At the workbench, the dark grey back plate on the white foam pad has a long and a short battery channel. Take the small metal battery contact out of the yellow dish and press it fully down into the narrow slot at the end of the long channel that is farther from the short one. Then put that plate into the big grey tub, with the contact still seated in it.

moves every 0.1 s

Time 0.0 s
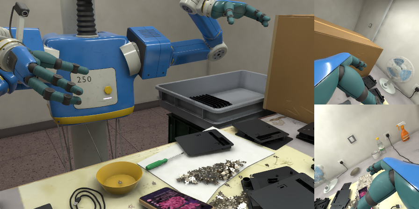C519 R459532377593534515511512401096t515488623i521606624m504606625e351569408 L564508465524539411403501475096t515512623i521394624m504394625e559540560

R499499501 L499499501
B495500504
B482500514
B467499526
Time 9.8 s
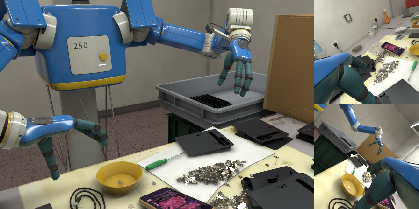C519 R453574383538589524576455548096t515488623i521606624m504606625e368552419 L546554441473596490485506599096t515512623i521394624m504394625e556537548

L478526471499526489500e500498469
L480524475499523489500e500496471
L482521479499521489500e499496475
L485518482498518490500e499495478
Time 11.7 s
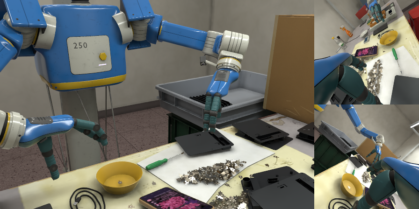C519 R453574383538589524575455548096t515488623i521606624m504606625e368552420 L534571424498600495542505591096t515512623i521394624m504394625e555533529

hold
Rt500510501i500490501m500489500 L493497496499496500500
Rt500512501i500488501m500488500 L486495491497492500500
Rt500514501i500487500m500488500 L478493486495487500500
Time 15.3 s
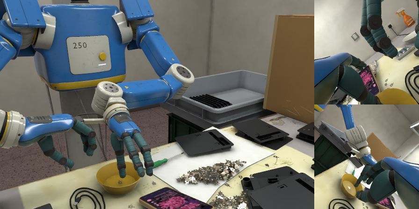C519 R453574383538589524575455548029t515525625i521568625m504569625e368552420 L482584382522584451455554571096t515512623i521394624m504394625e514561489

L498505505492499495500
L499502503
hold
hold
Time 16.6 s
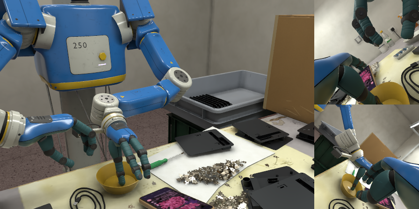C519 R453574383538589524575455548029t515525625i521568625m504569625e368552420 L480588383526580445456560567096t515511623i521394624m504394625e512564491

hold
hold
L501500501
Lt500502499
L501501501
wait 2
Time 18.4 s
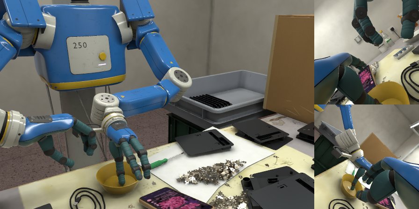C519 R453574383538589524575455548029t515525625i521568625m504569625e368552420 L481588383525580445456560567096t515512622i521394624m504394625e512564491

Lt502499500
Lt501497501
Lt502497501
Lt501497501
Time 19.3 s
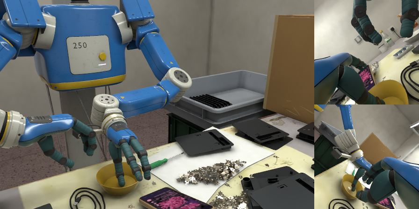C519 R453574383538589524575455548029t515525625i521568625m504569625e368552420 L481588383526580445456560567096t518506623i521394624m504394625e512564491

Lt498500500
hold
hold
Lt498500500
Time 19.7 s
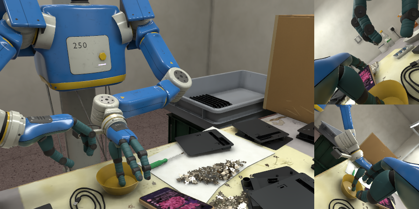C519 R453574383538589524575455548029t515525625i521568625m504569625e368552420 L481588383526580445456560567096t517506624i521394624m504394625e512564491

hold
L500498501
L500497501
hold
L500498502t500504500
L500498503t500505500
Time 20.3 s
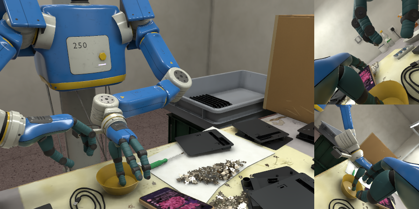C519 R453574383538589524575455548029t515525625i521568625m504569625e368552420 L481588383526580445456560567096t515507624i521394624m504394625e512564491

Lt500505499
L499499503t500504499
L499499503t500503499
L499499503t500503499
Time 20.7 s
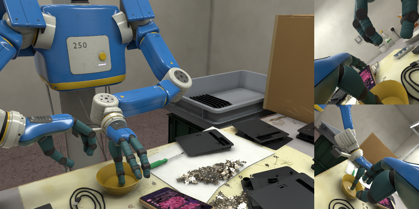C519 R453574383538589524575455548029t515525625i521568625m504569625e368552420 L480588384526580445456560567096t515510624i521394624m504394625e512564491

L500499503
L500499503t500503499e502498499
L500500503t500503499
Lt499503499
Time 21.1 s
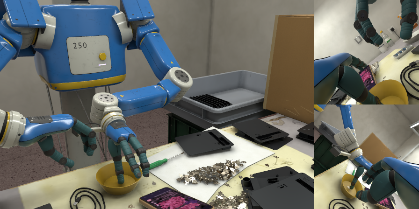C519 R453574383538589524575455548029t515525625i521568625m504569625e368552420 L480588384526580445456560567096t516512623i521394624m504394625e513564491

hold
hold
Lt499504499
hold
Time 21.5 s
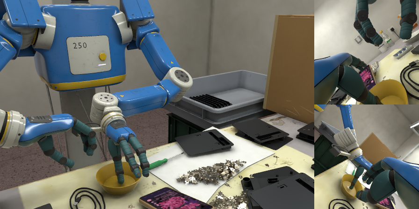C519 R453574383538589524575455548029t515525625i521568625m504569625e368552420 L480588385526580445456560567096t515512623i521394624m504394625e513564491

hold
hold
hold
hold
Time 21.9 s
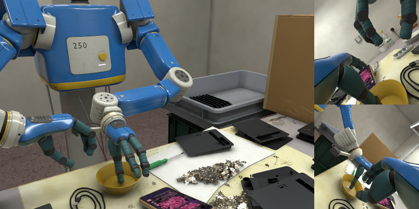C519 R453574383538589524575455548029t515525625i521568625m504569625e368552420 L480588385526580445456560567096t515513623i521394624m504394625e513564491

hold
hold
hold
L500500502
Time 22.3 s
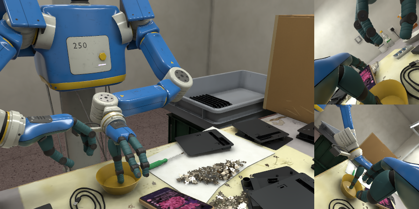C519 R453574383538589524575455548029t515525625i521568625m504569625e368552420 L480588385526580445456560567096t515513623i521394624m504394625e513564491

L500500503499501500500
L499500503
L500500503500502499500t500502499
L499500503500502499500
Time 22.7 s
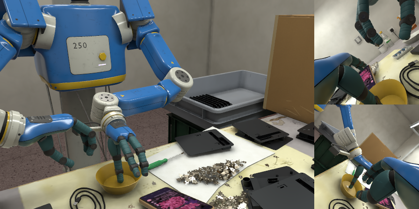C519 R453574383538589524575455548029t515525625i521568625m504569625e368552420 L479588385525580445457560568096t515513623i521394624m504394625e513564492

L499500503
L499500503499501500500
L499500503499502500500
L499500503
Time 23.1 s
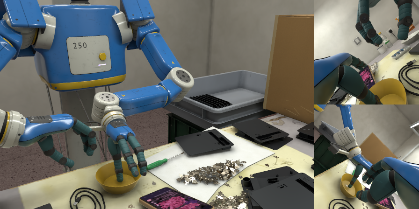C519 R453574383538589524575455548029t515525625i521568625m504569625e368552420 L479588386524579444459560568096t515513623i521394624m504394625e514564493

L499500503500502500500t499502499
hold
Lt499501499
Lt499502499
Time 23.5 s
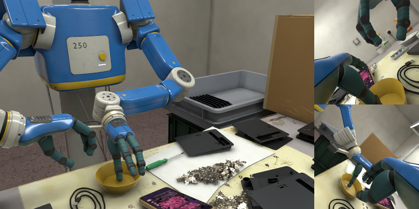C519 R453574383538589524575455548029t515525625i521568625m504569625e368552420 L478588386522580444460560569096t515513622i521394624m504394625e515564493

L501499501t499503499
Lt499505498
Lt499506497
hold
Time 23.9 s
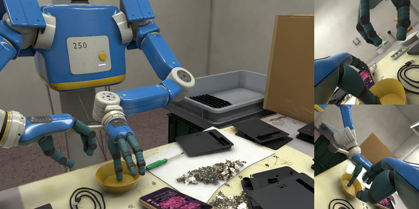C519 R453574383538589524575455548029t515525625i521568625m504569625e368552420 L478588386522580444460560569096t514515621i521394624m504394625e515564493

L500500503
Lt500502499
L500499504500499499500t500501500
L500499504t501500500
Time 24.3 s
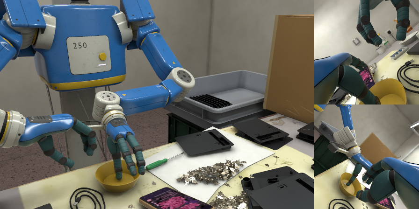C519 R453574383538589524575455548029t515525625i521568625m504569625e368552420 L478588387523580444460560569096t515517620i521394624m504394625e515565493

L499500504499499500500t500499500
L499500504
L499499504
hold
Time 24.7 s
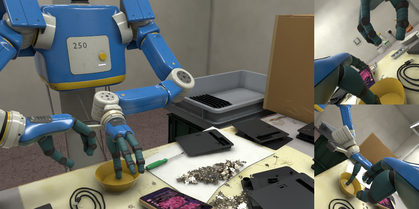C519 R453574383538589524575455548029t515525625i521568625m504569625e368552420 L478588388523579444459560569096t515515621i521394624m504394625e515565494

L500499503500499500500
L500499503
hold
Lt500501499
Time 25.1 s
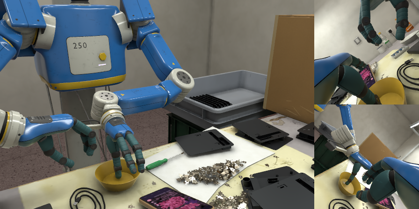C519 R453574383538589524575455548029t515525625i521568625m504569625e368552420 L478588389524580444458560568096t515515621i521394624m504394625e515566494

hold
hold
hold
L501488501500501500500
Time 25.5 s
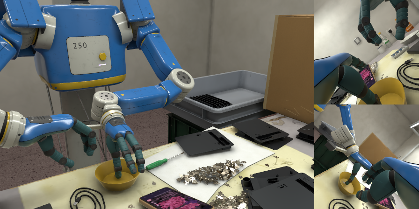C519 R453574383538589524575455548029t515525625i521568625m504569625e368552420 L478588389524580444459560568096t515516620i521394624m504394625e515566494

L502477500501502500500e507489495
L505464499504504501500t500498502e513481493
L507458500507506502500t500497503e517476493
L510456502509508502500e520474495
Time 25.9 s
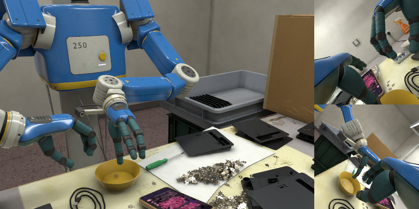C519 R453574383538589524575455548029t515525625i521568625m504569625e368552420 L479576389520583447462556573096t515514622i521394624m504394625e519559492

L511458503510510501500t500499501e522472497
L515462504511512500500e524470500
L518467505511514499500e525469503
L521471506512516498500
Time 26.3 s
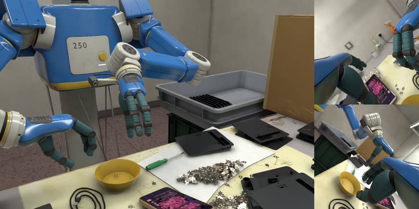C519 R453574383538589524575455548029t515525625i521568625m504569625e368552420 L485562390513590458475544586096t515513623i521394624m504394625e529547492

L522474506512517497500
L523474506512517496500
L522475506512516496500
L520477507512516496500
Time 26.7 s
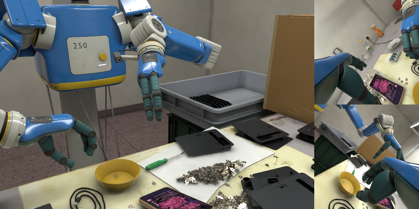C519 R453574383538589524575455548029t515525625i521568625m504569625e368552420 L493552392510595471498529596096t515513623i521394624m504394625e538535494

L517480508512517496500
L514483510511517495500
L512486511510517493500
L511489512510516493500
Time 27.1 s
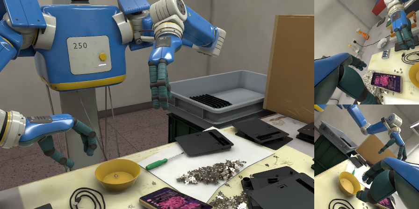C519 R453574383538589524575455548029t515525625i521568625m504569625e368552420 L499546395511598482520515597096t515513623i521394624m504394625e541525496

L509490511509515493500
L507492509507513494500
L505494507505509495500
L503496505503505498500
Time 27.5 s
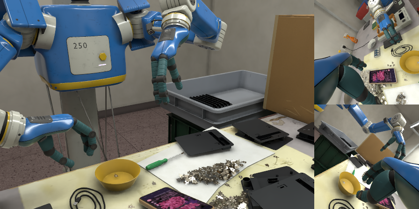C519 R453574383538589524575455548029t515525625i521568625m504569625e368552420 L503543399518598490540502592096t515513623i521394624m504394625e541520495

L501498503
hold
hold
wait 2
L499499501
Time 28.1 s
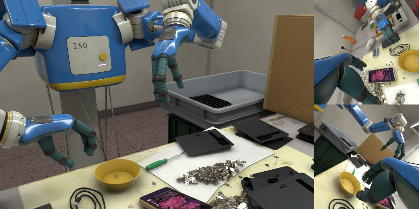C519 R453574383538589524575455548029t515525625i521568625m504569625e368552420 L503543400519598492542500591096t515513623i521394624m504394625e541520495

hold
hold
hold
R503505505500501500500t500504499i500499500m500499500
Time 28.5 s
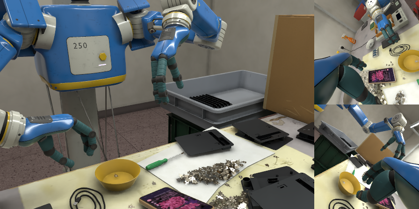C519 R453574383538589524575455547029t515525625i521568625m504569625e368552420 L503543400519598492542500591096t515513623i521394624m504394625e541520495

R505512509t501512497i500493498m500497499
R506518513500502500500t500505500i500498500m500499500
R506520513t501511497i500493498m500496499
R506521513500502500500t499496501i500500501m500498500e501516510
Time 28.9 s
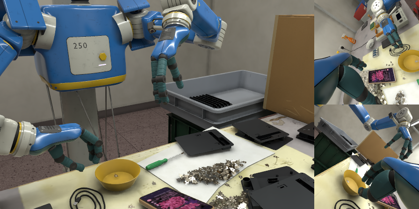C519 R455582387539589523577455546014t516535622i521562624m504566625e367556422 L503543400519598491542500591096t515513623i521394624m504394625e541520495

R507521513t500503500i500498500
R508519511t499494502i500504501m500501501
R507518509500501500500t500504500i500498500m500498500
R506514507t500496501i500501501m500499501
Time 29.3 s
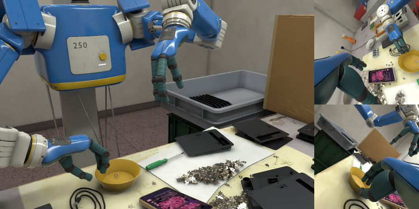C519 R459590391539589523577454544015t515534624i521563625m504564625e368562425 L503543400519598491542500591096t515513623i521394624m504394625e541520495

R504509505m500499500
R503506503
R503506503
R504506503
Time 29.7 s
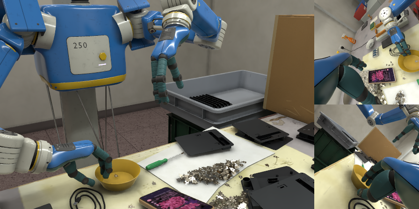C519 R460594392539589523577454544020t515530624i521564626m504564625e368563426 L503543400519598491542500591096t515513623i521394624m504394625e541520495

R504505503
R502503502
hold
hold
Rt500505500i500494500m500495500
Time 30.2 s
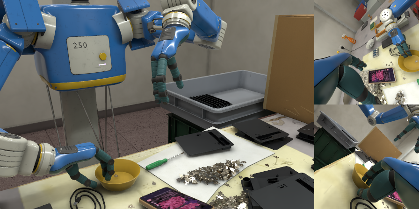C519 R461595393539589523577454544019t515530624i521564626m504564625e369564427 L503543400519598491542500591096t515513623i521394624m504394625e541520495

R500499501
Rt500505500i500493500m500495500
Rt500505500i500493500m500495500
Rt500504500i500493500m500495500
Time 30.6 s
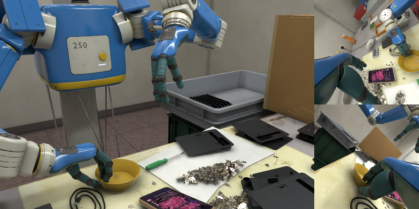C519 R461595392539589523577455544007t515536624i521557626m504558625e369564427 L503543400519598491542500591096t515513623i521394624m504394625e541520495

Rt500504500i500494499m500495500
Rt500505500i500497499m500495500
Rt500506498i500494498m500499499
Rt502518493i499487495m500496497
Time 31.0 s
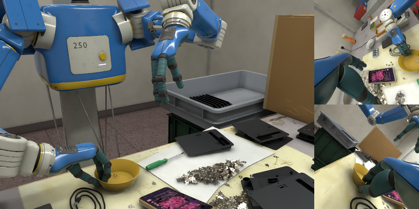C519 R461595393539589523577454544001t515538625i521553626m504554626e369564427 L503543400519598491542500591096t515513623i521394624m504394625e541520495

Rt503528486i498479491m500492495
Rt504531484i497478489m501490494
Ri497477489m501489495
hold
